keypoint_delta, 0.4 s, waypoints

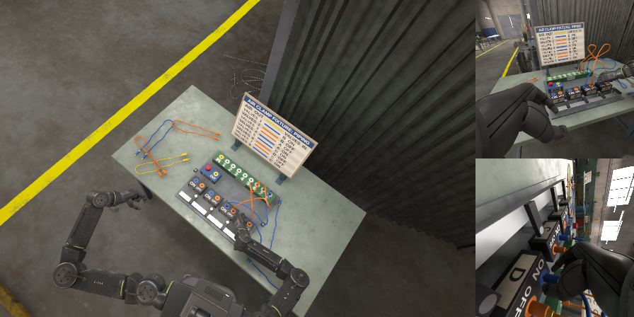R 183 1588 382, 50 75 43, -66 1 75, 13, tips 13 21 104, 13 58 105, 5 36 63, -8 34 56, -18 33 50. L -301 1370 384, 48 82 -32, -55 0 -83, 14, tips 12 -21 104, 13 -58 105, 5 -36 62, -9 -34 55, -18 -33 50. Base. Camera 1652, 9 90 42, 100 -10 0

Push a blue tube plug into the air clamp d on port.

R502493502495499506505499494t500506500i501494500m500500500r500500501l500500501 L500500500t500500500i500500500m500501499r500500499l500500500 B500500500
